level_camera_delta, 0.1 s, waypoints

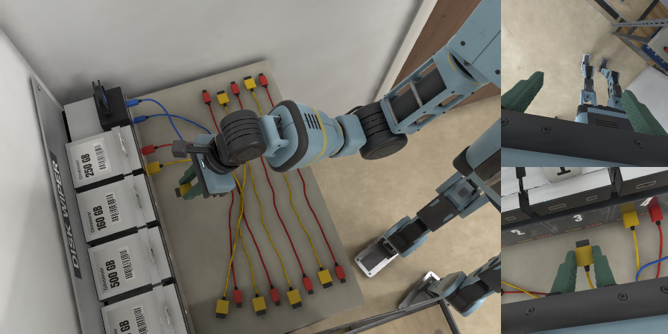R -128 929 309, -55 82 -18, -32 -1 95, 23. L 472 645 -75, 0 100 0, -66 0 75, 110. Camera 1030, 0 93 36, 100 0 0

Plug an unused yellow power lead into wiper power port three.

R495540479501502500477 L500500500500500500500
